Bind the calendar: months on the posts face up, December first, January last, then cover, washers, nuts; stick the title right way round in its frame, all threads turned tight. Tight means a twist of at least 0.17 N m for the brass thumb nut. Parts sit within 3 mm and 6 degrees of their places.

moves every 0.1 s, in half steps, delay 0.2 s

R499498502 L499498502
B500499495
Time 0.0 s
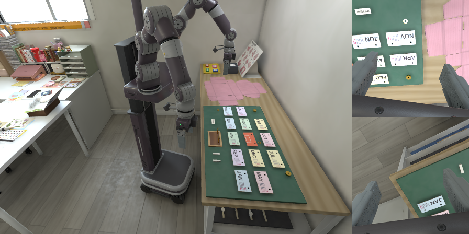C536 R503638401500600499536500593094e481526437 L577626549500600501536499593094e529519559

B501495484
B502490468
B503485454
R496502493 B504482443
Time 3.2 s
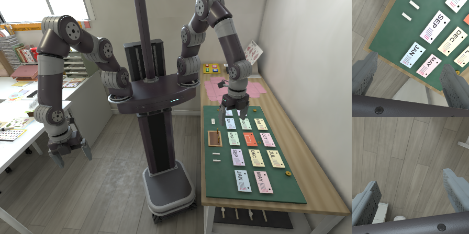C536 R392638373500600500594500533094e406526414 L553626413501600501594499533094e530519456

hold
hold
R501500503
R500510500e500512500 L499510502e500512500
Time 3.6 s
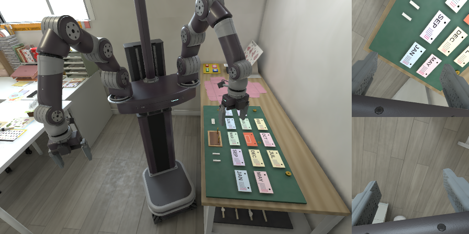C536 R392638374500600500594500533094e406526414 L553626413501600501594499533094e530519456

R499526502e500528500 L501528503e500530500
R501538503e500540500 L501540503e500540500
R501540503e500542500 L501540503e500542500
R501534503e501538503 L499534502e499538502
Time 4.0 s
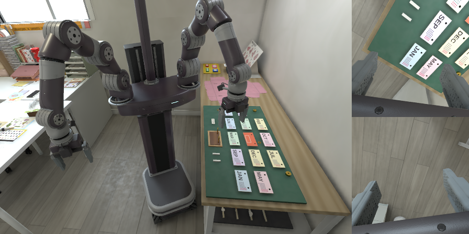C536 R392644374500600500594500533094e406531414 L553632413501600501594499533094e530525456

R501522503e501526503 L499522502e499526502
R499506502
hold
hold
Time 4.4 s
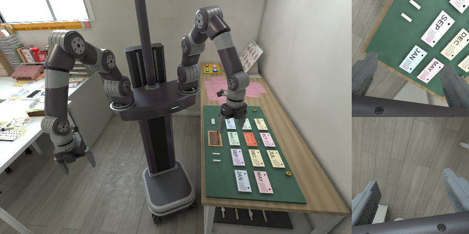C536 R392649374500600500594500533094e406537414 L553637413501600501594499533094e530530457

L501500503
hold
E506500
E527500
E559500
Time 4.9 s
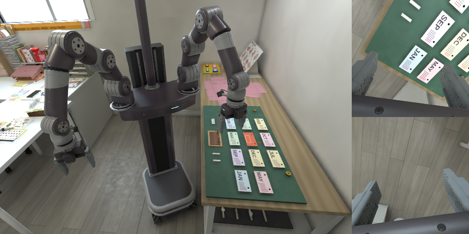C536 R392649373500600500594500533094e406537414 L553637413501600501594499533094e530530456

E594500
E619500
E632500
E629500
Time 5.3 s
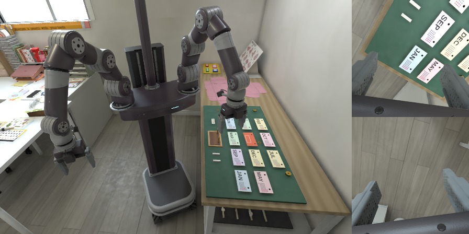C536 R392649374500600500594500533094e406537414 L553637413501600501594499533094e530530456

E611500
E581500
hold
hold
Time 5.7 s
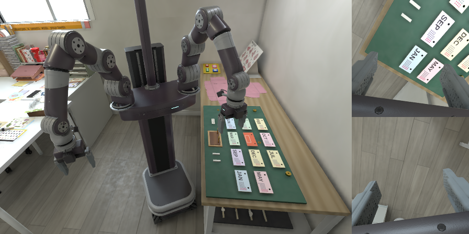C536 R392649374500600500594500533094e406537414 L553637413501600501594499533094e530530456

hold
hold
hold
hold
